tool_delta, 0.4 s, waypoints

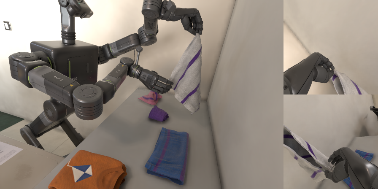R 148 226 691, 93 30 21, 22 1 -97, 28, tips 15 25 125, 21 68 126, 4 68 125, -12 69 122, -28 72 109. L 233 1 699, 62 76 18, -73 65 -21, 0, tips 14 -46 122, 21 -58 126, 4 -51 124, -13 -51 122, -27 -52 109. Base. Camera 1304, 4 40 92, 100 -9 0

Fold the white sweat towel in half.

R500498500500500500494t500503499i500496499m500499500r500495500l501495500 L500500500500500500500t503485493i499513495m500501498r500500500l500500500 B500500500
